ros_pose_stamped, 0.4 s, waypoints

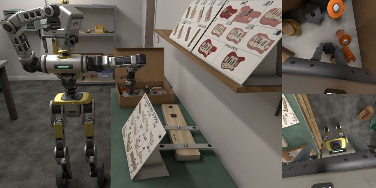R 278 22 512, 0 0 -100, 0 -100 0, 110. L -177 473 37, 0 0 -100, -86 52 0, 35. Base. Camera 1445 332 783, -90 13 -42, 13 99 4
right_pose: {position: {x: 0.2783, y: 0.0216, z: 0.5120}, orientation: {x: -1.000, y: 0.001, z: 0.000, w: 0.000}}
right_gripper: {position: 0.1100}
left_pose: {position: {x: -0.1767, y: 0.4734, z: 0.0370}, orientation: {x: -0.491, y: 0.871, z: -0.001, w: 0.000}}
left_gripper: {position: 0.0348}
base: {forward: 0.0000, left: 0.0000, turn_left: 0.000}

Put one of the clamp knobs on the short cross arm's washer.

left_pose: {position: {x: -0.1772, y: 0.4728, z: 0.0649}, orientation: {x: -0.491, y: 0.871, z: -0.001, w: 0.000}}
left_gripper: {position: 0.0000}
base: {forward: 0.0001, left: 0.0000, turn_left: 0.000}
